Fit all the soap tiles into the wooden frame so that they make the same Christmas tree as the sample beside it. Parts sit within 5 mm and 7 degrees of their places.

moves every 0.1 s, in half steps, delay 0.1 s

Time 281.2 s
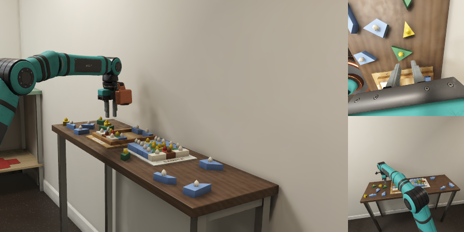C511 R425592711501600500577499564028

R345496569501492502500
R346500567500492500500
R348502567500492500500
R348506567500492500500
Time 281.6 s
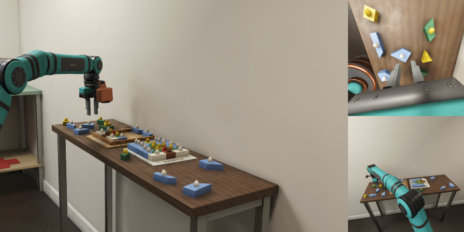C511 R402593722501600500574500567028

R352508566499492502500
R359508562501492502500
R380508553501492502500
R404506541
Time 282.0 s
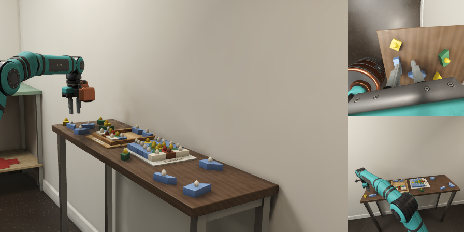C511 R380594732500600500571500570028

R439502525
R468500512500498500500
hold
hold
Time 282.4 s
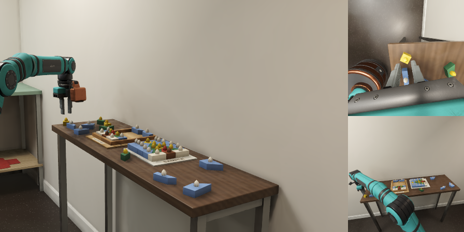C511 R372595736500600500570500571028

hold
hold
R499518498
R499538498
R499548498
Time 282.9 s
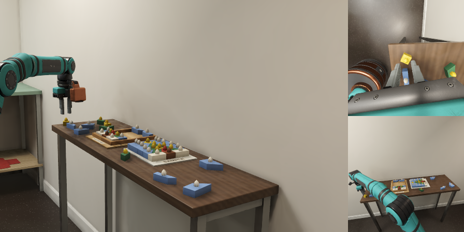C511 R372596736500600500570500571028

R498540499
R499526498
R499512498
R499504498
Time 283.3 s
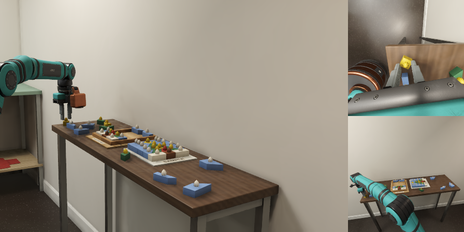C511 R372603736500600500570500571028

R499500498502502501479
hold
hold
R499498498500500500500
